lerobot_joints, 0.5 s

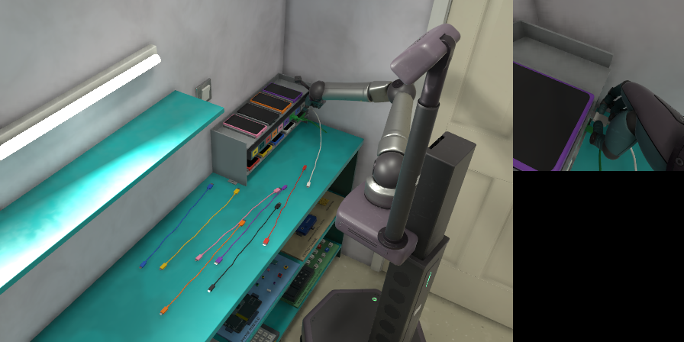R joints 62 76 65 75 65 -52 -66, 672 -357 922, 41 8 -91, 23 -97 1, 3, tips 16 34 106, 18 60 108, 7 45 63, -10 43 56, -22 42 51. Torso joints 716. Base. Camera -466 1209 2165, 52 -57 -64, -73 -68 1
{"j1.pos": 62.1, "j2.pos": 75.8, "j3.pos": 65.2, "j4.pos": 74.7, "j5.pos": 65.2, "j6.pos": -51.6, "j7.pos": -65.8, "grip.pos": 3, "thumb_x.pos": 16.0, "thumb_y.pos": 34.1, "thumb_z.pos": 106.3, "index_x.pos": 18.1, "index_y.pos": 59.6, "index_z.pos": 107.8, "middle_x.pos": 6.7, "middle_y.pos": 44.9, "middle_z.pos": 62.9, "ring_x.pos": -10.2, "ring_y.pos": 42.6, "ring_z.pos": 55.9, "little_x.pos": -22.0, "little_y.pos": 42.2, "little_z.pos": 50.8, "t1.pos": 716.2, "forward.pos": 0.0, "left.pos": 0.0, "turn_left.pos": 0.0}

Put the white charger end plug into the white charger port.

{"j1.pos": 60.9, "j2.pos": 75.7, "j3.pos": 65.0, "j4.pos": 73.7, "j5.pos": 65.6, "j6.pos": -51.5, "j7.pos": -66.3, "grip.pos": 0, "thumb_x.pos": 22.7, "thumb_y.pos": 61.2, "thumb_z.pos": 87.2, "index_x.pos": 24.7, "index_y.pos": 32.3, "index_z.pos": 86.7, "middle_x.pos": 6.8, "middle_y.pos": 44.6, "middle_z.pos": 63.0, "ring_x.pos": -10.3, "ring_y.pos": 42.7, "ring_z.pos": 55.5, "little_x.pos": -21.7, "little_y.pos": 42.2, "little_z.pos": 50.9, "t1.pos": 716.3, "forward.pos": -0.2, "left.pos": 0.1, "turn_left.pos": 0.0}
